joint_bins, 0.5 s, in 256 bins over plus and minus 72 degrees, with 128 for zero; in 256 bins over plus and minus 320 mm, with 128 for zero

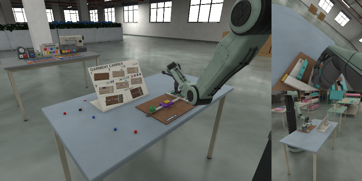R joints 24 25 78 -35 -85 61, 608 -350 875, 0 -4 -100, 4 -100 4, 4, tips 22 38 129, 24 70 131, 8 54 76, -14 52 68. Torso joints 691. Base. Camera -140 573 1387, 76 -52 -40, -56 -83 0

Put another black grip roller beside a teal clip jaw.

128 128 125 128 131 130 0 128 128 128 128 128 128 128 128 128 128 128 128 128 128 128 128
